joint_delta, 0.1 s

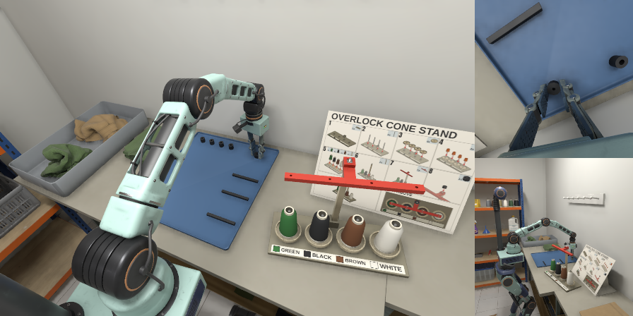R joints 4 62 -7 60 7 58 12, 672 -85 28, 0 0 -100, 39 92 -1, 26. Torso joints 352. Base. Camera -94 -318 757, 67 29 -68, 29 -95 -11

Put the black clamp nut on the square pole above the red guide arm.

R502486500508499506496476 B500500500
